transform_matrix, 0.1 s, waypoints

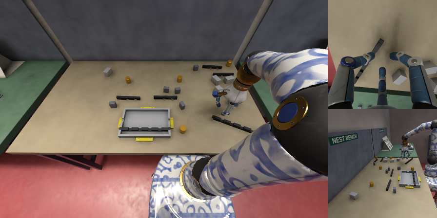R 349 -142 939, -1 1 -100, 93 -36 -1, 40, tips 0 -28 147, 24 14 147, -24 14 147. Base. Head 0 55. Camera 12 151 1416, 57 0 -82, 0 -100 0
matrix: 0.364 0.931 -0.006 0.349 0.931 -0.364 0.013 -0.142 0.010 -0.011 -1.000 0.939; gripper: 0.040; thumb: 0.000 -0.028 0.147; index: 0.024 0.014 0.147; middle: -0.024 0.014 0.147
base: 0.000 0.000 0.000
head: 0.001 0.961

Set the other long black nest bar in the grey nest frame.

matrix: 0.353 0.935 -0.011 0.304 0.936 -0.353 0.006 -0.205 0.002 -0.012 -1.000 0.927; gripper: 0.041; thumb: 0.000 -0.029 0.147; index: 0.024 0.014 0.146; middle: -0.024 0.013 0.146
head: -0.002 0.960
